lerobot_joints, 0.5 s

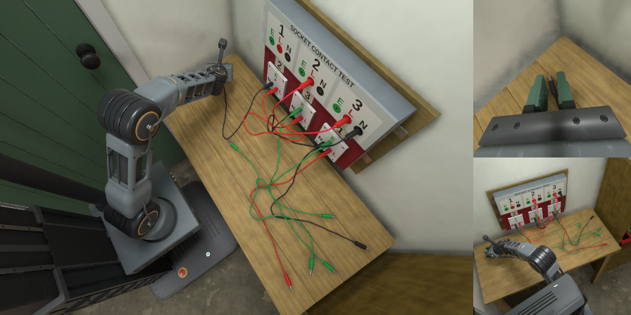R joints -26 30 100 -84 -22 -111, 574 328 831, 49 65 -57, 79 -62 -2, 19. Torso joints 315. Base. Camera 294 -270 1541, 15 33 -93, 82 -56 -7
{"j1.pos": -26.0, "j2.pos": 30.3, "j3.pos": 100.3, "j4.pos": -83.9, "j5.pos": -21.8, "j6.pos": -111.3, "grip.pos": 20, "t1.pos": 314.8, "forward.pos": 0.0, "left.pos": 0.0, "turn_left.pos": 0.0}

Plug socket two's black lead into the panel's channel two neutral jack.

{"j1.pos": -22.2, "j2.pos": 32.7, "j3.pos": 100.7, "j4.pos": -80.5, "j5.pos": -34.0, "j6.pos": -123.7, "grip.pos": 20, "t1.pos": 314.8, "forward.pos": 0.0, "left.pos": 0.0, "turn_left.pos": 0.0}
